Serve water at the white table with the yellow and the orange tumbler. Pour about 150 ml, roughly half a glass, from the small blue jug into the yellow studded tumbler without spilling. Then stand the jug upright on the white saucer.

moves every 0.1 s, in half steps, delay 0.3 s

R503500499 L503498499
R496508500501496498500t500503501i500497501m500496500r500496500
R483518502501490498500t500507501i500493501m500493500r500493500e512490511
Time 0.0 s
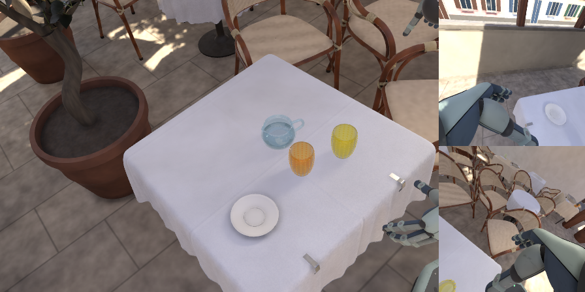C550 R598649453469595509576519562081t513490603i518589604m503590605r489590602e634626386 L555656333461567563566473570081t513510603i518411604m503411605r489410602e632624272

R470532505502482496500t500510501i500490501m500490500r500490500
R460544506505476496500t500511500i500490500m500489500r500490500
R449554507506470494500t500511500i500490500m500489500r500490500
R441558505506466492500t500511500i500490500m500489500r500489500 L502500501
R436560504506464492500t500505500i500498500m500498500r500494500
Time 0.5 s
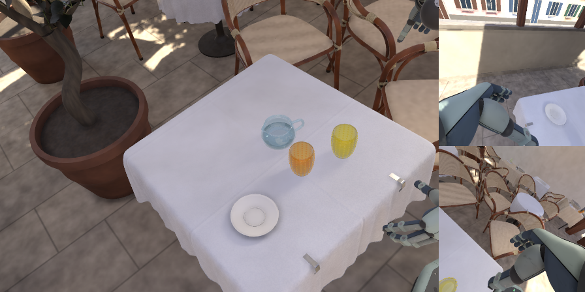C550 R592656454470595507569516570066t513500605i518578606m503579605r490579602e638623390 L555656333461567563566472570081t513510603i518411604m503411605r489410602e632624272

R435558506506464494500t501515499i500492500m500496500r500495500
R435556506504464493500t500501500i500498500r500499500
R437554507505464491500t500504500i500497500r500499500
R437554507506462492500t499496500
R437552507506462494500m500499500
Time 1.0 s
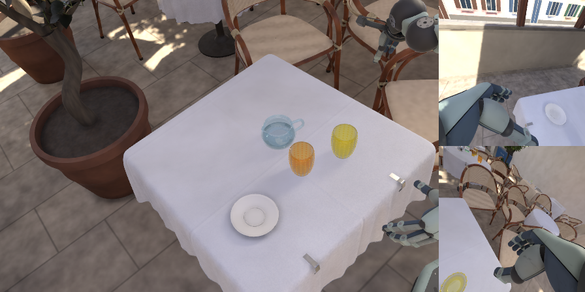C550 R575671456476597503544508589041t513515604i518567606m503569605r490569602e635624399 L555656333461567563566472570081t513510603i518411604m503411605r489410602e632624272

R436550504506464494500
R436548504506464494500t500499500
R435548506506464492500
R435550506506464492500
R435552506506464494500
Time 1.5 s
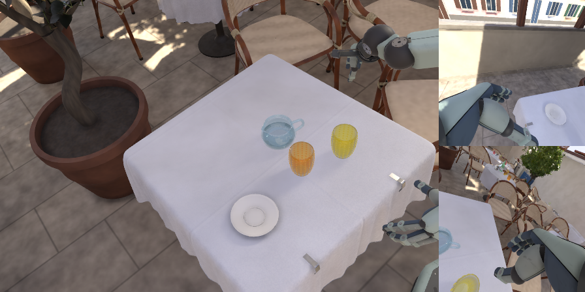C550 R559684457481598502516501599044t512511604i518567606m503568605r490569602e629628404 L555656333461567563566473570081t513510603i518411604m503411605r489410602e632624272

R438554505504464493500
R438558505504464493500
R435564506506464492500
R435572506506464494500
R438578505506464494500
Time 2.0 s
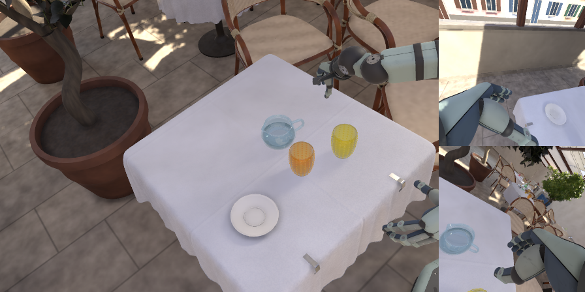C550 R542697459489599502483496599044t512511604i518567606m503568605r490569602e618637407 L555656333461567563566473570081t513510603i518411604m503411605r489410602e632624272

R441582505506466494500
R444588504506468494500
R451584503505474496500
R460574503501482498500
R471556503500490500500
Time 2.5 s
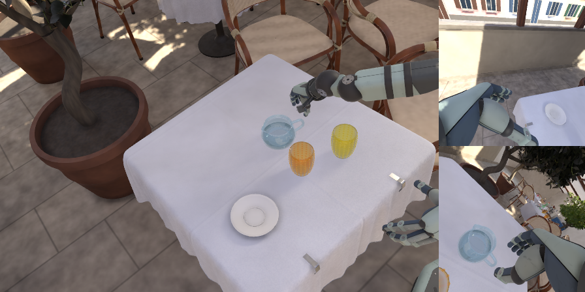C550 R525717461495600505453494588044t512511604i518567606m503568605r490569602e607654411 L555656333461567563566473570081t513510603i518411604m503411605r489410602e632624272

R481542501
R489524499
hold
R503500499
hold
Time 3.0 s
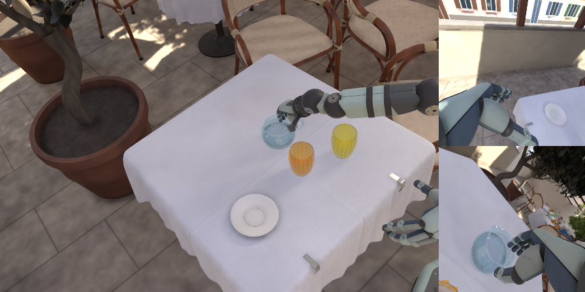C550 R515734462496600506443493582044t512511604i518567606m503568605r490569602e600675414 L555656333461567563566473570081t513510603i518411604m503411605r489410602e632624271

hold
hold
hold
R505496498
hold
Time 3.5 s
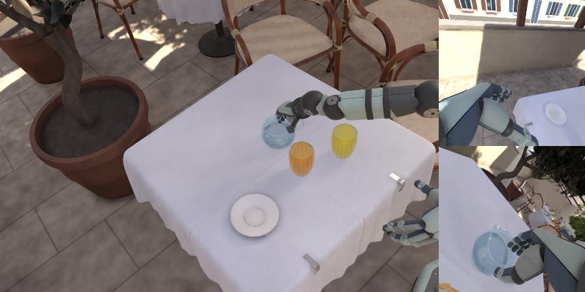C550 R515734462496600506443493582044t512511604i518567606m503568605r490569602e599676414 L555656333461567563566473570081t513510603i518411604m503411605r489410602e632624271

hold
hold
R505502496
R505506491
R504512493
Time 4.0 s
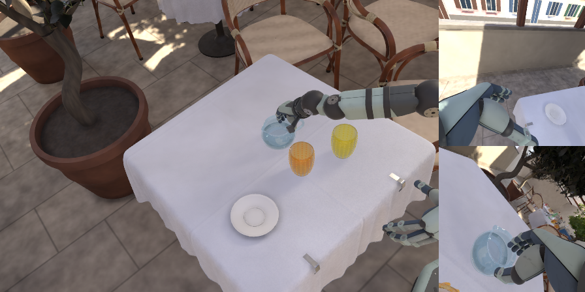C550 R515734462496600506443493582044t512511604i518567606m503568605r490569602e600675414 L555656333461567563566472570081t513510603i518411604m503411605r489410602e632624272

R504522497
R504544500
R505560498t500502500i500498500m500498500r500498500
R507554495t500505500i500495500m500495500r500495500
R506534492i500495500m500495500r500495500
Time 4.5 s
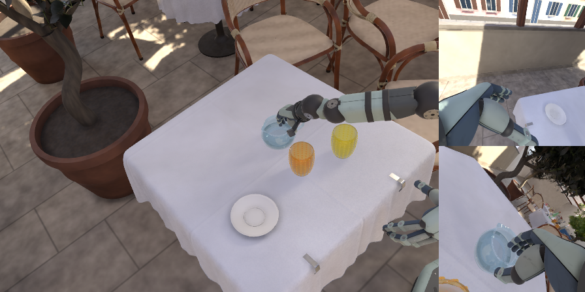C550 R515740461496600506443493582044t512511604i518567606m503568605r490569602e599678414 L555656333461567563566472570081t513510603i518411604m503411605r489410602e632624272

R506518492t500505500i500494500m500495500r500495500
R508510493t500504500m500495500r500495500
R506504497t500504500r500496500
Rt500504499i500496499
Rt500501500i500497500m500499500
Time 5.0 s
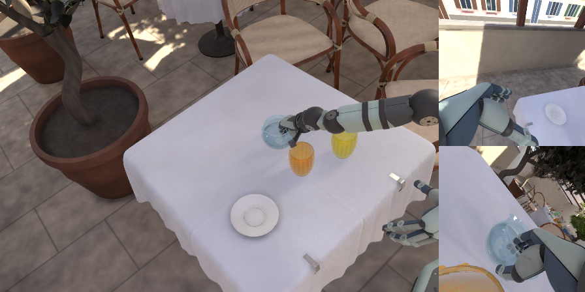C550 R516749460496600506443493582032t512517604i518561606m503562605r490563602e598682414 L555656333461567563566472570081t513510603i518411604m503411605r489410602e632624272

Rt500503500i500495500m500496500r500496500
Rt500503500i500495500m500495500r500495500
Rt500504500i500494500m500495500r500495500
Rt500504500i500494500m500495500r500495500
Rt500504500i500495500m500495500r500500499
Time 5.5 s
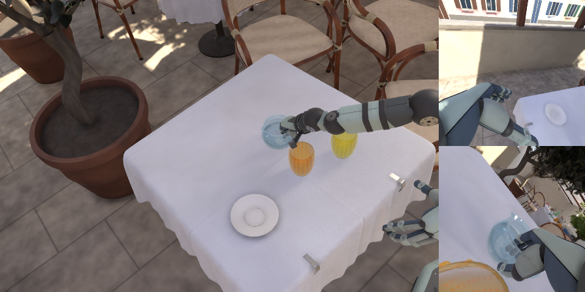C550 R516750459496600506443493582021t513522604i518554605m503556605r490557602e598682414 L555656333461567563566472570081t513510603i518411604m503411605r489410602e632624272

Rt500504500i500494500m500495500r500501500
Rt500504500i500497500m500495500
Rt500504500i500499499m500495499
Rt500504500m500494500
Rt500504500
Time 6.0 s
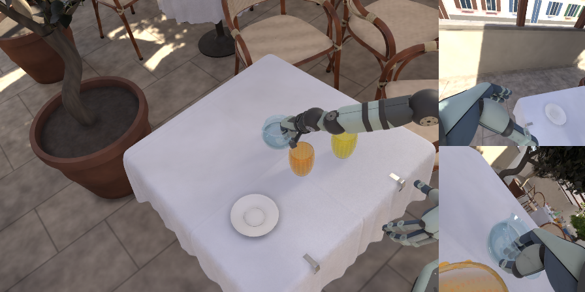C550 R516749460496600506443493582008t513527604i518547606m503548606r490555602e598682414 L555656333461567563566472570081t513510603i518411604m503411605r489410602e632624272

Rt500504499i500497500m500500499r500499499
Rt501510496i500493498m500499498r500498499
Rt502515493i499490496m500497497r500497499
Rt501512495i499492497m500498498r500499500
Rm500497499
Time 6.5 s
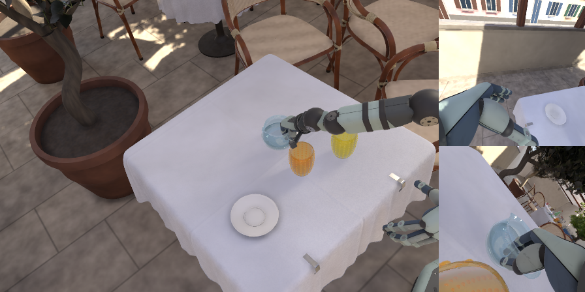C550 R516749459496600506443493582002t513530604i518547605m503544605r490555602e598682414 L555656333461567563566472570081t513510603i518411604m503411605r489410602e632624271

hold
R504492500r500499500
R503488499
R503480499
R503472499t502514495i500493497
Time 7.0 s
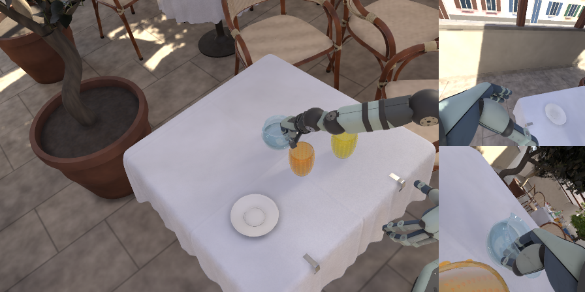C550 R516750459497600505443494582000t512531604i517544605m503543605r490553602e598682414 L555656333461567563566472570081t513510603i518411604m503411605r489410602e632624271

R504464497t502516494i500492497r500499500
R504462497t503518493i499491497m501496498
R504464497r500498500
R503470499
R503478499t502517493i500491496r500498499
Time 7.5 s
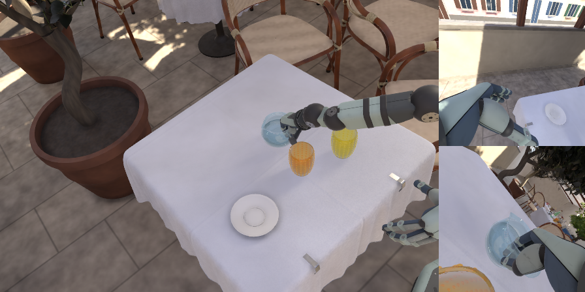C550 R516744459496600505443494582000t513531604i518544605m503543605r490553602e599677414 L555656333461567563566473570081t513510603i518411604m503411605r489410602e632624271

R503486499
R504492497502500501500
hold
hold
hold
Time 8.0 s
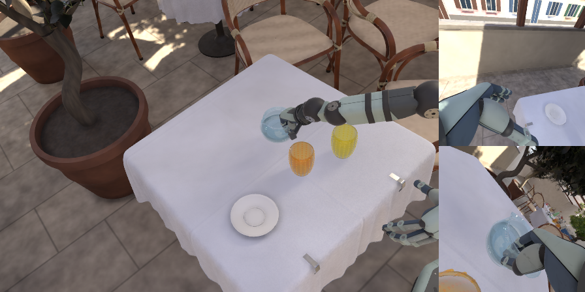C550 R516740459496600505443494582000t513532604i517543604m504543604r490552601e599675413 L555656333461567563566473570081t513510603i518411604m503411605r489410602e632624271

R513492505502494501500
R526488507503486499500
R537480511503478499500
R546476511501472498500
R552472517501468498500
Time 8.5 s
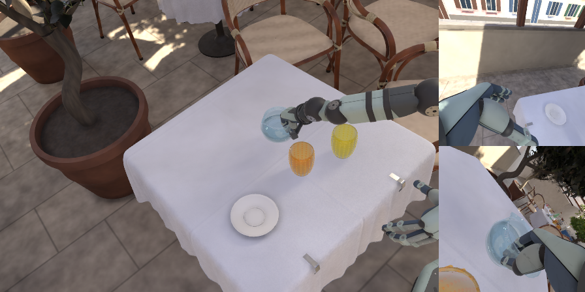C550 R518739460496600506441493580000t513532604i517543604m504543604r490552601e600673414 L555656333461567563566472570081t513510603i518411604m503411605r489410602e632624271

R558472520502464496500
R558472520502464496500
R556472519501464498500
R555470520503464499500
R555470520504462497500
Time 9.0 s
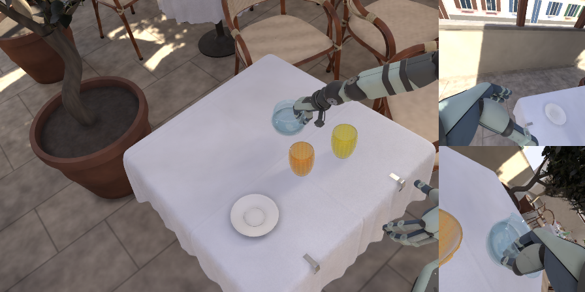C550 R532733465498600506419495558000t513532604i517543604m504543604r490552601e611652423 L555656333461567563566472570081t513510603i518411604m503411605r489410602e632624271

R555470520504464497500
R554470522502464496500
R552468521501464498500
R550470520503462499500
R550470520503462499500
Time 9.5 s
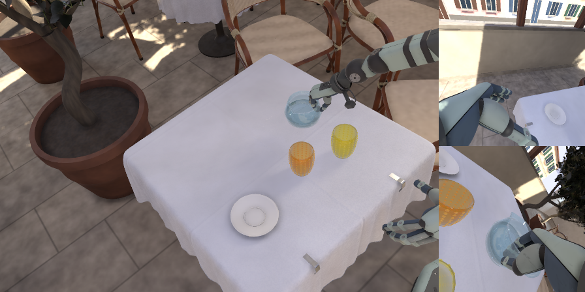C550 R544728470498600508405495532000t513532604i517543604m504543604r490552601e621644430 L555656333461567563566473570081t513510603i518411604m503411605r489410602e632624271

R549472522503464499500
R549472522503464499500t503518493m500497499
R548472521503464499500
R546474520503462499500
R546476520504464500500
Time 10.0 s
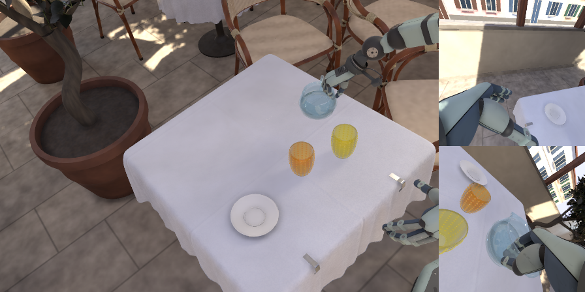C550 R557721476497600509400497498000t513532604i517543604m504543604r490552601e633639438 L555656333461567563566473570081t513510603i518411604m503411605r489410602e632624272

R542484518504468502500
R534490516502472501500
R527494512500478500500
R520494509502484501500
R512496502502490501500
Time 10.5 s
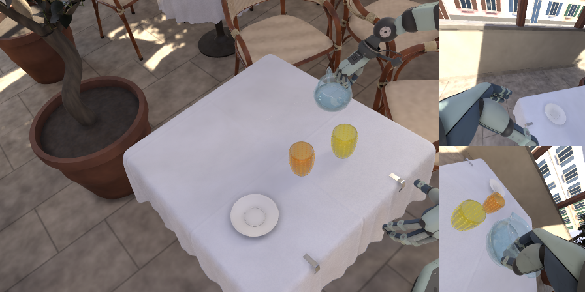C550 R569717482494599511406498465000t513532604i517543604m504543605r490552601e642640447 L555656333461567563566473570081t513510603i518411604m503411605r489410602e632624271

hold
hold
hold
hold
R503494499497500501500
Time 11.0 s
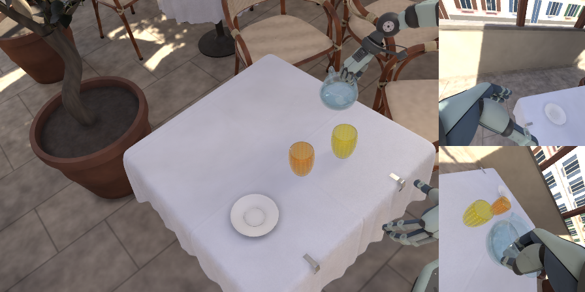C550 R572717484493599512410499457000t513532604i517543604m504543605r490552601e643642448 L555656333461567563566473570081t513510603i518411604m503411605r489410602e632624271

R501494494502500501500
R502496488511502501500
R502496479520502501500
R503496470526502503500
R504498468531504501500
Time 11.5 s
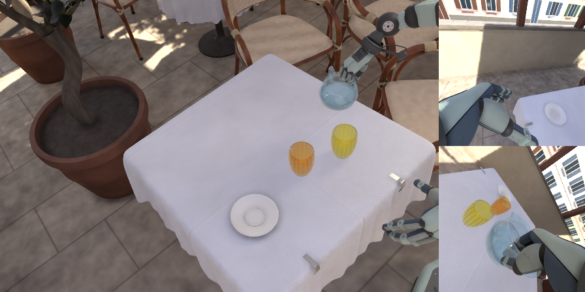C550 R571717483493599513409499458000t513532604i517543604m504543605r490552601e643642448 L555656333461567563566473570081t513510603i518411604m503411605r489410602e632624271

R504498468535504498500
R504500468537506495500
R504500468537506495500
R503500470537506495500
R503498474536506497500
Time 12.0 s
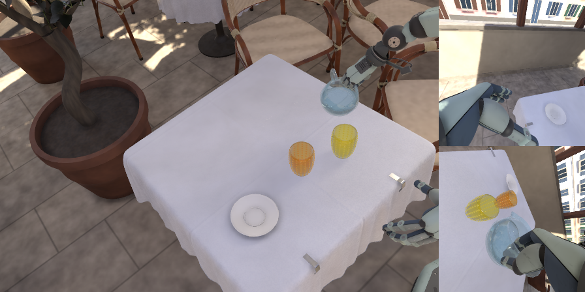C550 R572717477496591542408513463000t513532604i517543604m504543605r490552601e636630428 L555656333461567563566473570081t513510603i518411604m503411605r489410602e632624272

R501498480531506496500
R500498484526506498500
R500498487521504500500
R501496489518504501500
R503496490514502499500
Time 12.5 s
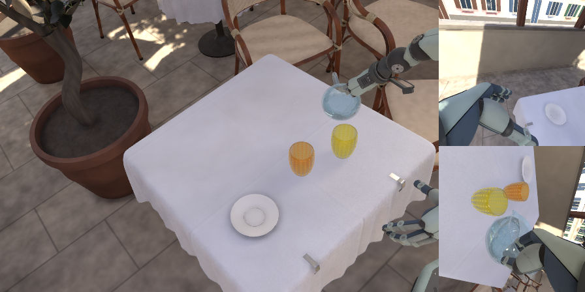C550 R572717472503575566407526474000t513532604i517543604m504544605r490553602e628629408 L555656333461567563566472570081t513510603i518411604m503411605r489410602e632624272

R502496492512502499500
R503496495511502501500
R502496496509502500500
R502496496509502500500
R503496495506502501500t503516493i500492497m500495497r500496499
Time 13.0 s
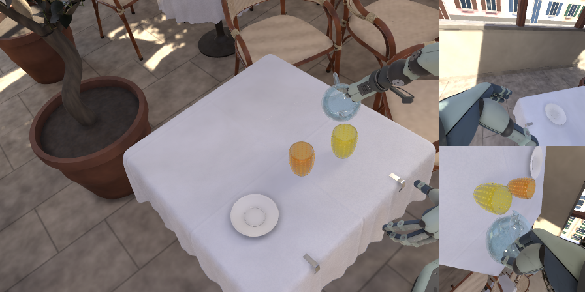C550 R572717470505566575407530480000t513533604i517543604m504544605r490554602e625631399 L555656333461567563566473570081t513510603i518411604m503411605r489410602e632624272

R503498495506502501500
R503498495506502501500
R503496495508500502500
R502496496508500502500
R500496496506500501500
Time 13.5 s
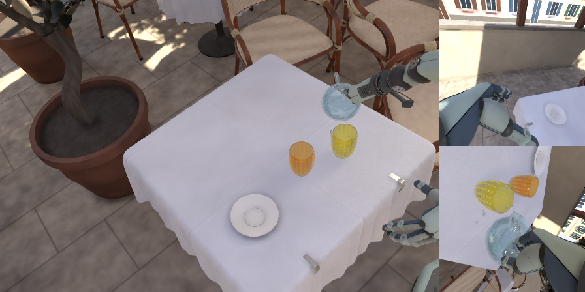C550 R572717470507561579407532484000t513532604i518543605m504544605r490553602e623632395 L555656333461567563566473570081t513510603i518411604m503411605r489410602e632624272

R501496494506500501500
R503496495508500502500e498502495
R505498496509500500500e500500500
R503496495506500501500
R502496496506500501500e500500500
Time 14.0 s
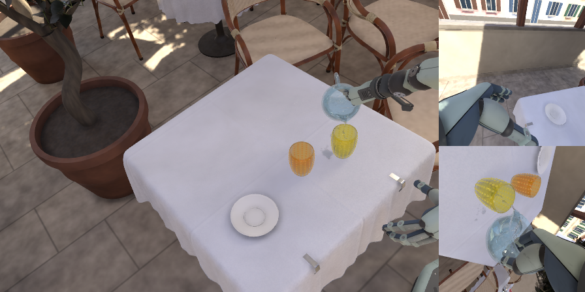C550 R572716469507555583406532486000t513532604i519543605m504544605r490553602e622633391 L555656333461567563566472570081t513510603i518411604m503411605r489410602e632624272

R501496494508500502500e501500503
R503496495508500502500e501500503
R503496495508500502500e500502500
R503496495508500502500e497502501
R503496495506500501500e497502501
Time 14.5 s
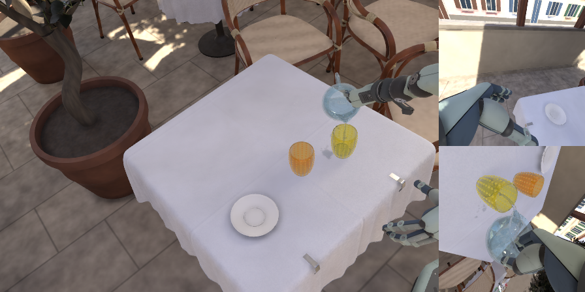C550 R572716468507550586406533488000t513532604i519543605m504544605r490553602e623633391 L555656333461567563566472570081t513510603i518411604m503411605r489410602e632624272

R502496496506500501500t504516493i498493497r500495498e497502501
R502496496506500501500e498502504
R502496496506500501500e499500506
R502496496e500498509
Re502498513
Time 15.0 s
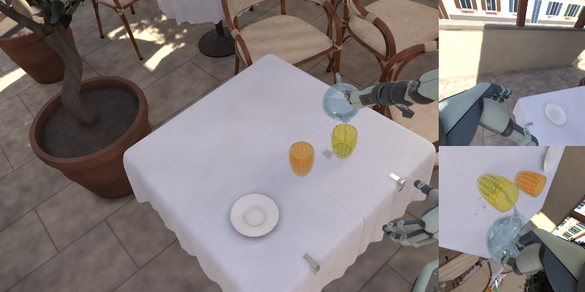C550 R572716467507544590406534490000t513532604i517543605m504544605r490553602e623633391 L555656333461567563566472570081t513510603i518411604m503411605r489410602e632624272

hold
hold
hold
hold
hold
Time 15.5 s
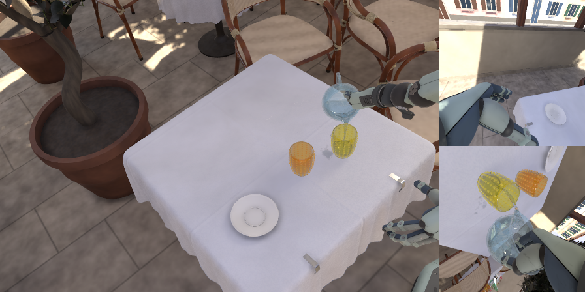C550 R572716467507543590406534491000t513532604i517543605m504544605r490553601e624632393 L555656333461567563566472570081t513510603i518411604m503411605r489410602e632624272

hold
R502498496504500502500t503515494i500492497r500497499
R503498495506500501500
R501498494508500502500e493506496
R501496494508500502500e495504502
